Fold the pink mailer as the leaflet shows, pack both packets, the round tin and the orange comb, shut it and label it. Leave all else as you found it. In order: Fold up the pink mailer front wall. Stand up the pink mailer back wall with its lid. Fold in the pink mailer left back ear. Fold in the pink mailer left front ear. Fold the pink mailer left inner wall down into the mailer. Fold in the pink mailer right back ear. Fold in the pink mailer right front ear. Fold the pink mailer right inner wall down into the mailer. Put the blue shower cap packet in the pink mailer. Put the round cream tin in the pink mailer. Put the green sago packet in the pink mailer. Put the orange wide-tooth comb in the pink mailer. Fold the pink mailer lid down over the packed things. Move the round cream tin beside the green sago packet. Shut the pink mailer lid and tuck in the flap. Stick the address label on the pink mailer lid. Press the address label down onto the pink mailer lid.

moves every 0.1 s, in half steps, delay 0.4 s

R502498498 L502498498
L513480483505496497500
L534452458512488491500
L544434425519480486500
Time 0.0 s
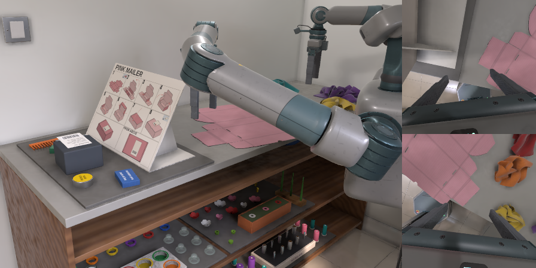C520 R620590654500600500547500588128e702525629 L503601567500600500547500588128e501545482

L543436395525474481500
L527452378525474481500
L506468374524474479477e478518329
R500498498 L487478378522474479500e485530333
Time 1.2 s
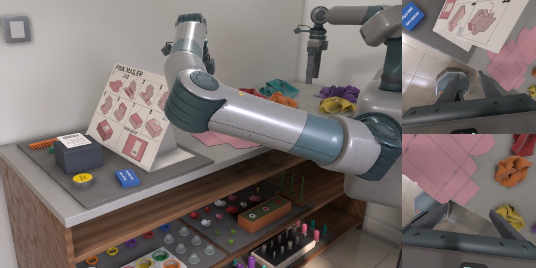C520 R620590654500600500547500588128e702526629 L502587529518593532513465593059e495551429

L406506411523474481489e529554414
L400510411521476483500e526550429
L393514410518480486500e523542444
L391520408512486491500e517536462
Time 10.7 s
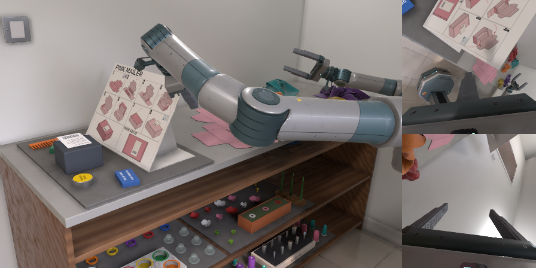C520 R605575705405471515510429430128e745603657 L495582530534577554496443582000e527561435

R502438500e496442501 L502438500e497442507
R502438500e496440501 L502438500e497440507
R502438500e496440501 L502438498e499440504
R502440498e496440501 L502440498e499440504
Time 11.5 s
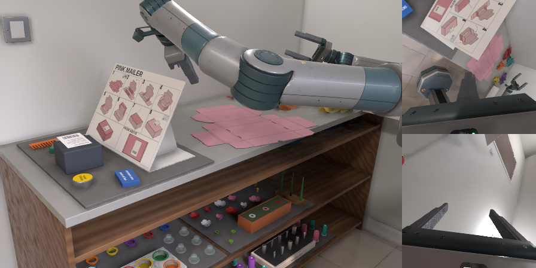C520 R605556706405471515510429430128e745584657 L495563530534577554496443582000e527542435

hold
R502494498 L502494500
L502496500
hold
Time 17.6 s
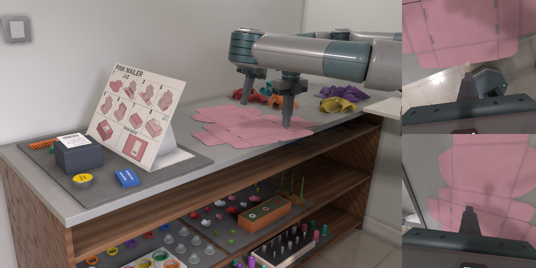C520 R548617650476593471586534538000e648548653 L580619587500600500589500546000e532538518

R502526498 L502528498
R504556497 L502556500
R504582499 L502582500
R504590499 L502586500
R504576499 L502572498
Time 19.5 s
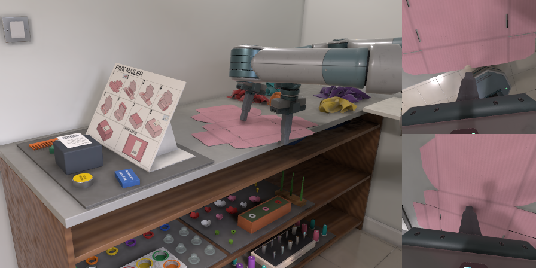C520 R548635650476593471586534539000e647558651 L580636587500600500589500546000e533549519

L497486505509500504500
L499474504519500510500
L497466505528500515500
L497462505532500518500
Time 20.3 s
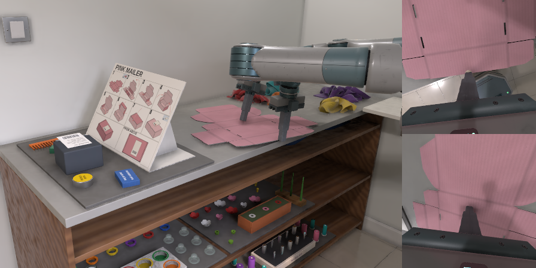C520 R548635650476593471586534539000e647558651 L579633591496600507589500546000e533547519

hold
hold
hold
hold
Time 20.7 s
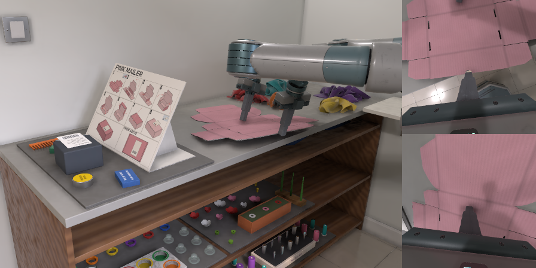C520 R548635650476593472586534539000e647558651 L578628591487596523589501546000e531545515

L494466511514500507500
L490434520525500513500
L483404534528500515500
L477394546520500510500e501438496
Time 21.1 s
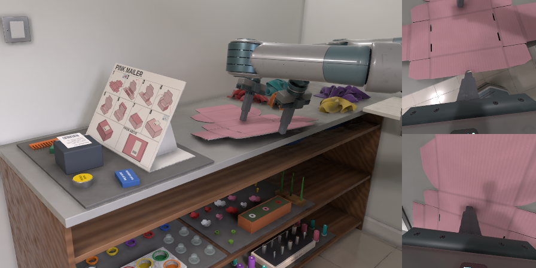C520 R548635650476593472586534539000e647558651 L578627592487596525589500546000e530544514

L470394560513500505500
L463402569
L461412576500500500500
L458422580493500497500
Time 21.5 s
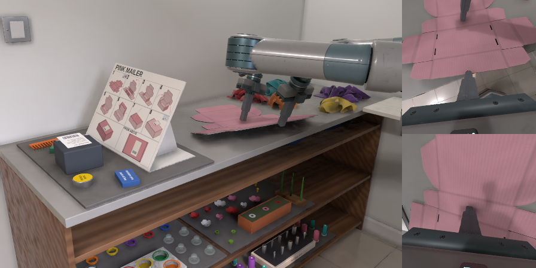C520 R548635650476593472586534539000e647558651 L577617594482592535589500546000e530541513

L455432585484498493500
L453442589477498488500
L452452592474500485500
L458464582474500485500
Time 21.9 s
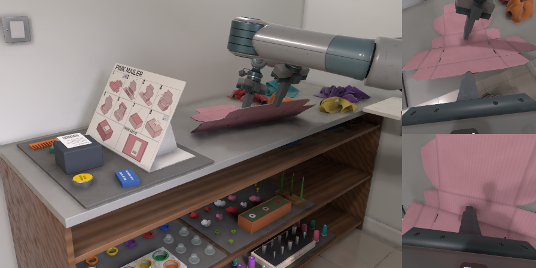C520 R548635650476593472586534539000e647558651 L572601604481591537589500545000e531530514

L483498534488500492500
L512536479502500502500
L535568435516500507500
L544588417520500508500
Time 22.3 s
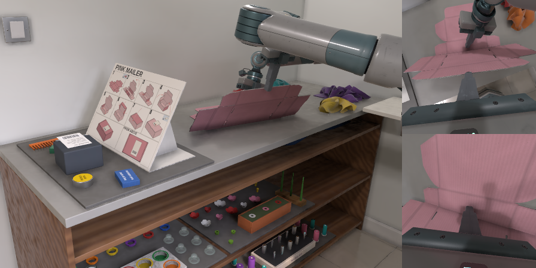C520 R548635650476593472586534539000e646558651 L565590617487596525589501546000e536523522

L545598415516500507500
L544604417
L542610420496500499500
L542614420486500491500
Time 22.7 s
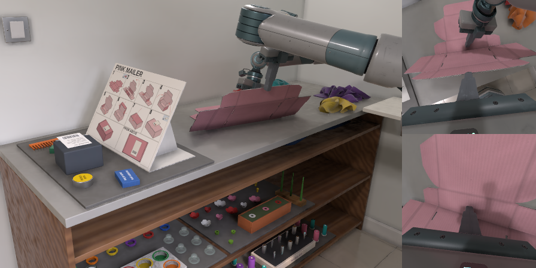C520 R548635650476593472586534539000e646558651 L566593614486596525589501546000e537523523

L547610412472500485500
R503500495 L550606406463500479500
R503476495 L544612419456500476500
R504450501502502502500 L535618435456502476500e514570528
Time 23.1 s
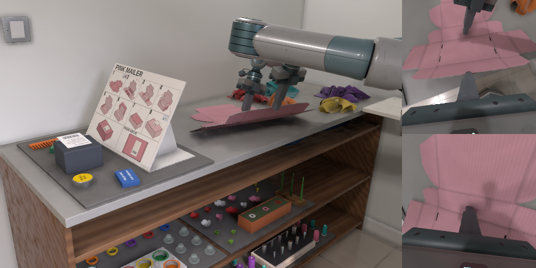C520 R548635650476593472586534539000e647558651 L573609601484594529589501546000e532531516

R509428484503500514500 L518592468468500482500
R519418472505500525500 L509554486
R536434449507500533500
R549452430508500539500
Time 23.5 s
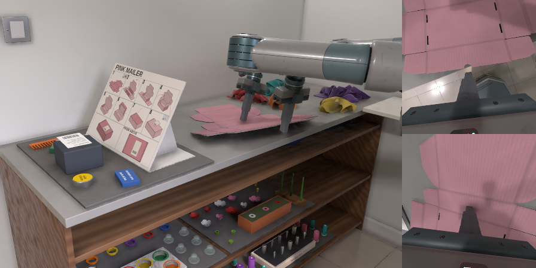C520 R548634650477593471586534539000e647558651 L580627588494599511589500546000e531541516

R555482419509500541500
R551518420509500543500
R542544430508500537500 L500500498
R530558447503500526500
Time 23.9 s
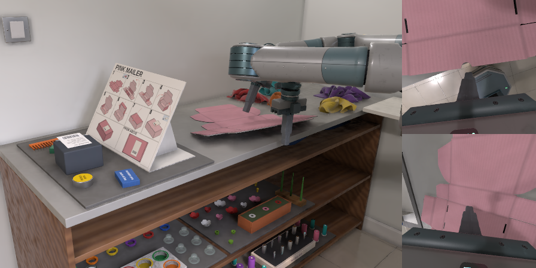C520 R551623645465590475581543540000e657553658 L581636586500600500589500546000e533548519

R517560466
R508560480
R504550489
R501532496
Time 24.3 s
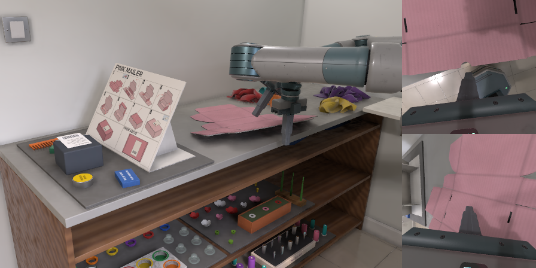C520 R559625634446582480570557542000e676556665 L581636586500600500589500546000e533548519

R502514498
hold
hold
hold
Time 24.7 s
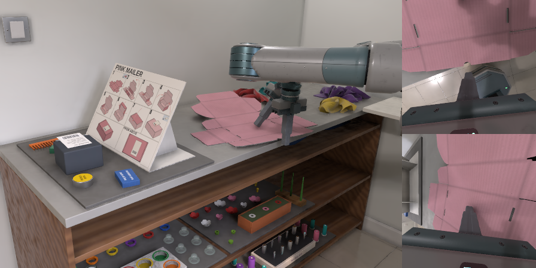C520 R560634631442579480568560542000e680562665 L581636586500600500589500546000e533548519

hold
hold
R502508498
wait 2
R498508502 L491498514
R497508507 L483496528
R496508509 L481496535
L482498532
L488500521
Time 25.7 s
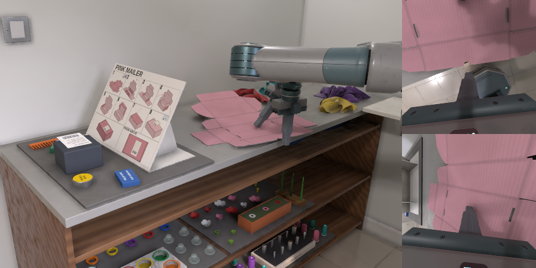C520 R560634631442579480568561542000e680563665 L581636586500600500589500546000e533548519

L494498511502500502500
L497492505509500504500
L498486502516500509500
L496480503521500512500
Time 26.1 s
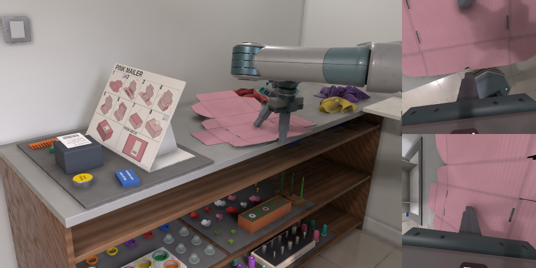C520 R559635631442579479568561542000e679563665 L579636590500600500589500546000e534548521

L496480503523500512500
L498484502518500508500
hold
hold
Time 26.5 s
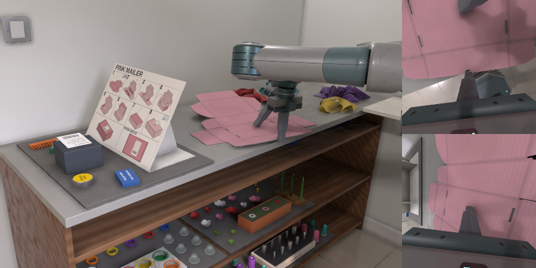C520 R559635632442579479568561542000e679563665 L578635592498600503589500546000e534547521

L500498500
hold
hold
hold
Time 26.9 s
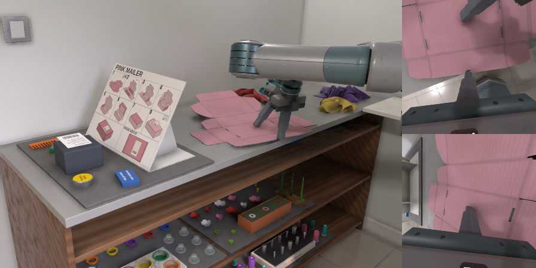C520 R559634632442579479568561542000e679563665 L578633593493599514589500546000e532546518

R499508504 L505500487491500496500
R497508507 L511504475482500492500
R495508507 L513512473477500488500
R497508507 L510520481477500488500
L503518495484500491500
L497512507
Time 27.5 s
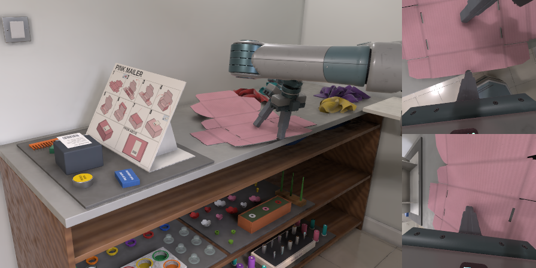C520 R559635632442579479568561542000e679563665 L578633592493599513589500546000e532546518

L491506516
L488502521
L489502517
L494498509
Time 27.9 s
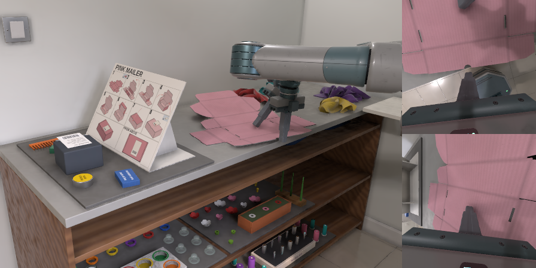C520 R559635632442579479568561542000e679563665 L579635589499600501589500546000e533547520

L497492505509500504500
L499486504516500509500
L497480505523500512500
L497480505523500512500
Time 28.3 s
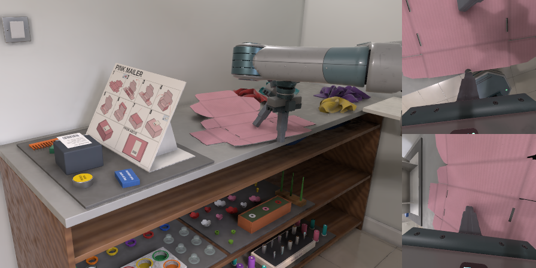C520 R559635632442579479568561542000e679563665 L578636592500600500589500546000e534548522

L498484502518500508500
hold
L500494500
hold
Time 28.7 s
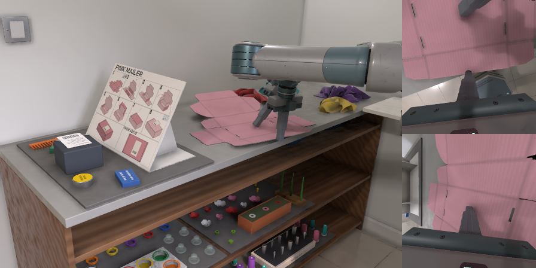C520 R559635632442579479568561542000e679563665 L577635593496600506589500546000e534547521

R500508500502498498500
hold
hold
R500508500502500500500
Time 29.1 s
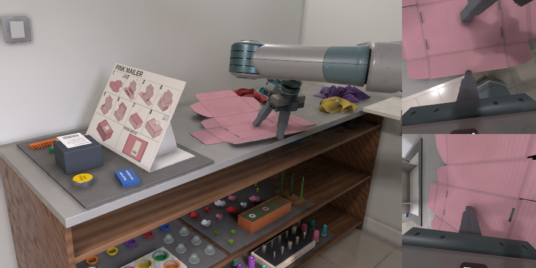C520 R559635633442579479568561542000e679563665 L577633594493599514589500546000e532546519

hold
hold
hold
L497486505513500503500
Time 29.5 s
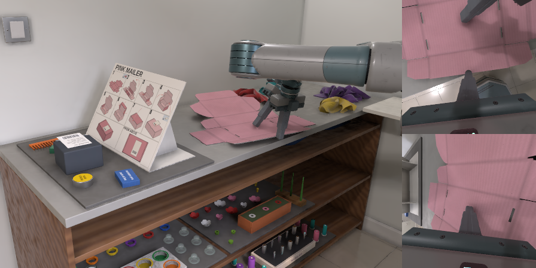C520 R559635633443579479567560542000e679563664 L577633594493599514589500546000e532546519

L494472511526502505500
L486458523533504499500e478490452
L480452533530506490500
L475452544524508477500
L470456553518510468500
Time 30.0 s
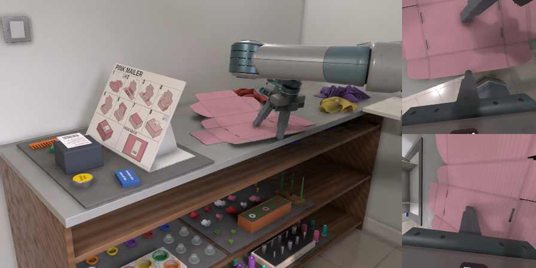C520 R559635633442579479567561542000e679563665 L577633594492599515589500546000e532546518

L465464558513510463500
L462474563510510461500
L460492562509508463500
L459510558509506467500
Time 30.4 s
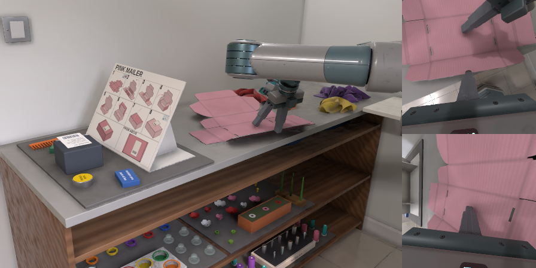C520 R558634634442579480567561542000e679563665 L575626598497595530590489543000e529545510

L458528554508504472500
L459542549507504474500
L465550540503502483500
L471554527500500490500
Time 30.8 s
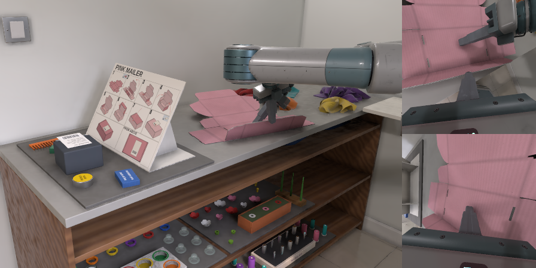C520 R558634634441579480567561543000e679563664 L570620607519592534587468536000e527547505

L478556513
L484556503495498497500
L487556499
L491554496493500497500
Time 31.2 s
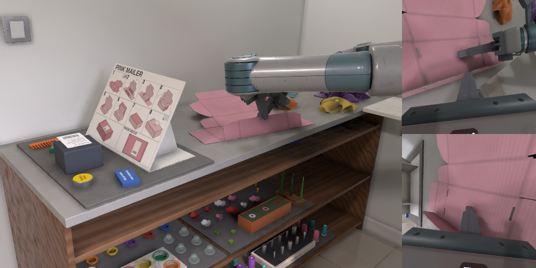C520 R558634634441578480567561542000e679563664 L566620617535585539582452530000e528556507

L492550491
R502506498
R502486498 L495542487
R504460501
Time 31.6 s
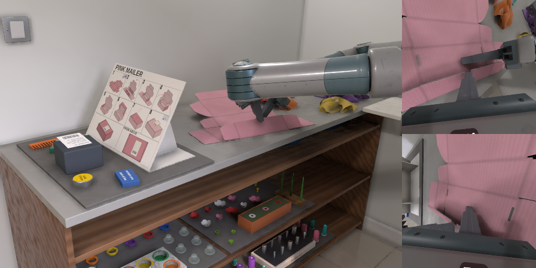C520 R559634633442578479567561542000e679563664 L563625621537583541581449529000e529560509

R518432519499502496500
R533410540495506497500e541450518
R545420550485514495500e551456518
R546436545474524493500
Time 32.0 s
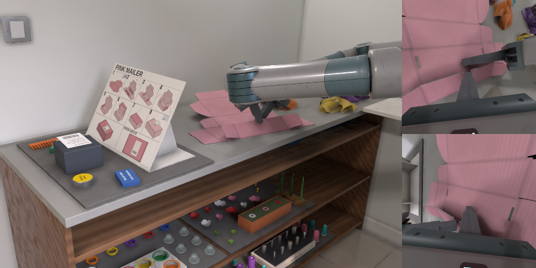C520 R559634633442579479567561542000e679563664 L562626622538582542580448529000e530562509

R545456540467530491500
R547464537465534489500
R549468537465534489500
R551470536463534489500
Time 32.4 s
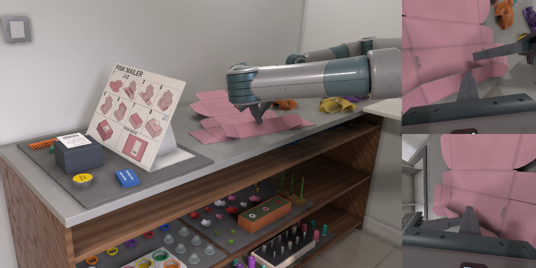C520 R563623638442579479569561539000e684557667 L562627622538583542581448529000e530562509

R551474536463534489500
R551474536463534489500
R549474537465534489500
R549474537465534489500
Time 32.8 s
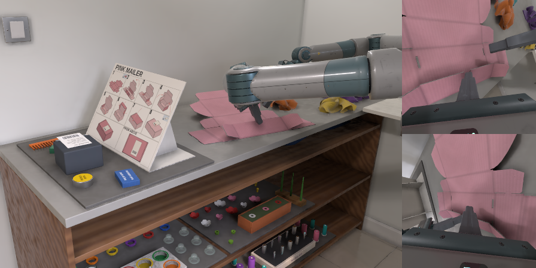C520 R571616645442578475577562514000e694554669 L562627622538583542581448529000e530562509

R546474542463534489500 L501532484492500500500
R542476544463534489500
R533480552463534489500
R524482558465534489500e522494499
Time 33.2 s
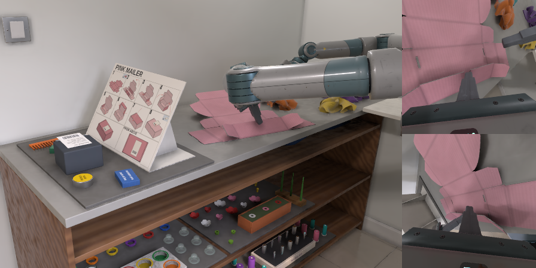C520 R579612651442575470581557487000e703554669 L562627622538583541581448529000e530562509

R511486561465536489500 Le505500513
R501490565465536489500
R492494567465536489500
R485498566463534489500
